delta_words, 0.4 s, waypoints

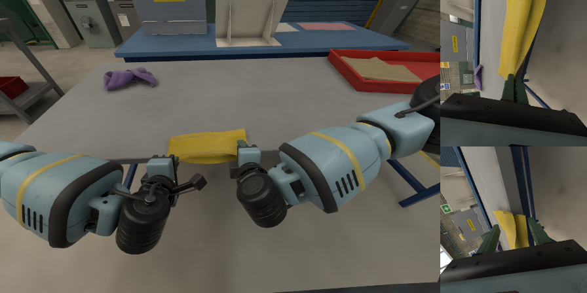R 63 369 302, -5 46 89, 4 89 -46, 60. L -129 361 265, -3 46 89, 2 89 -46, 3. Base. Head -3 48. Camera 373, 0 74 67, 100 0 0

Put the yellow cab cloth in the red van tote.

R down 1 away 6 tipaway 0 L right 0 tipaway 0 open 2 B500500500 E497500
